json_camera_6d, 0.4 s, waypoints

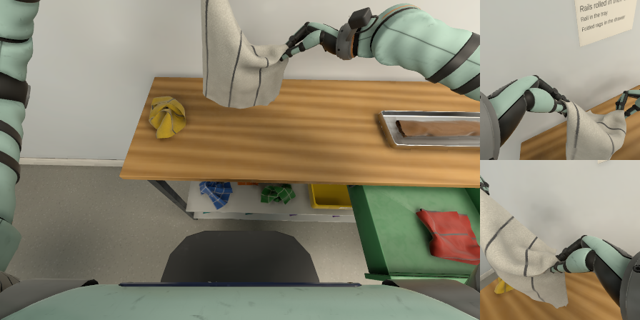R 100 -241 427, -82 34 46, -15 -90 40, 0, tips 12 35 106, 18 42 105, 4 42 106. L -60 -310 304, 53 29 79, -2 94 -34, 0, tips 13 -35 106, 20 -43 106, 3 -38 105. Base. Head 0 55. Camera 1356, 0 -47 -88
{"right": {"position": [0.100, -0.241, 0.427], "rotation": [-0.556, -0.259, -0.790, -0.150, -0.903, 0.401], "gripper": 0.000, "thumb": [0.012, 0.035, 0.106], "index": [0.018, 0.042, 0.105], "middle": [0.004, 0.042, 0.106]}, "left": {"position": [-0.060, -0.310, 0.304], "rotation": [0.845, -0.164, -0.509, -0.020, 0.941, -0.337], "gripper": 0.000, "thumb": [0.013, -0.035, 0.106], "index": [0.020, -0.043, 0.106], "middle": [0.003, -0.038, 0.105]}, "base": [0.000, 0.000, 0.000], "head": [0.001, 0.959]}

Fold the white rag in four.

{"right": {"position": [0.100, -0.241, 0.427], "rotation": [-0.557, -0.258, -0.789, -0.151, -0.903, 0.401], "gripper": 0.000, "thumb": [0.015, 0.060, 0.096], "index": [0.016, 0.027, 0.098], "middle": [0.004, 0.033, 0.101]}, "left": {"position": [-0.061, -0.310, 0.304], "rotation": [0.844, -0.164, -0.511, -0.020, 0.942, -0.335], "gripper": 0.000, "thumb": [0.015, -0.061, 0.095], "index": [0.016, -0.028, 0.099], "middle": [0.004, -0.032, 0.101]}, "base": [0.000, 0.000, 0.000], "head": [-0.001, 0.959]}
